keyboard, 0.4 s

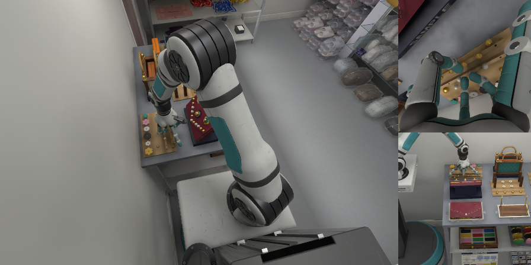R -153 776 470, 0 100 0, -97 0 -25, 18, tips 0 -17 132, 113 -37 130, 10 14 133, -10 14 133, -113 -37 129. Base. Head -12 60. Camera 824, 0 87 50, 100 0 0

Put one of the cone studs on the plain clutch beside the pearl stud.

> f3 s1 x1
